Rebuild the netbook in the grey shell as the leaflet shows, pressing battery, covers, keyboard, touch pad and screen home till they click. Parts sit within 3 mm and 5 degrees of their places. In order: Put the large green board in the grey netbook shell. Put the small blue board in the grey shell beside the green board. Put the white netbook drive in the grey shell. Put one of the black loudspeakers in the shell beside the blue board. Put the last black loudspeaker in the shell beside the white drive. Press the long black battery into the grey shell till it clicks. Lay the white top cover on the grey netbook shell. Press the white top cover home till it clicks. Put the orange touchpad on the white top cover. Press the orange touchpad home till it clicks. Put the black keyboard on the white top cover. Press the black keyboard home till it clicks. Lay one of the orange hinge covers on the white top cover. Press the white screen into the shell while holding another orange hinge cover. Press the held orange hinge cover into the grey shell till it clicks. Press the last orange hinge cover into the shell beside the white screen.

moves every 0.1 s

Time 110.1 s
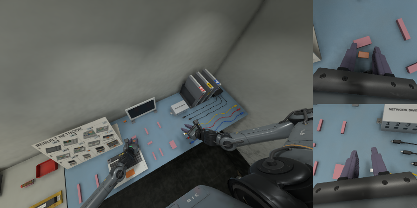C562 R548692302453574548571500571030e636589278 L452722283501575566600500498031e409638179

hold
hold
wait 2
L500498500
L500495500
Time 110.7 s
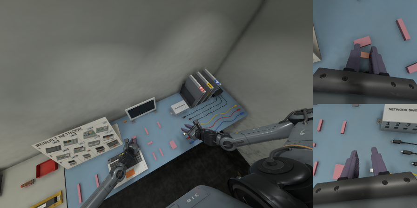C562 R548692302453574548571500571030e636589278 L452721283501575566600500498023e409638179

L499490500
L499485498
L496479488500497500500
L493475475500494500500
